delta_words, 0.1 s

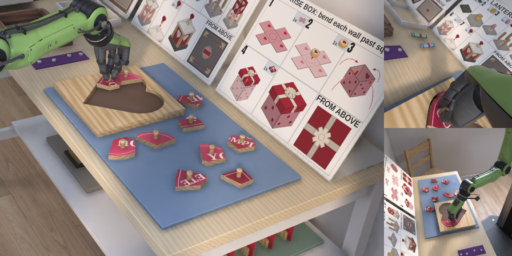R -135 742 1371, 0 100 4, 50 -3 87, 4, tips 15 37 125, 24 56 126, 7 56 126, -10 41 61. Base. Camera 795, 5 54 84, 100 -9 0

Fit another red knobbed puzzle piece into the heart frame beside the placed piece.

R left 1 down 1 away 3 tipaway 0 close 4t500505498i499497498m500499499r500500500
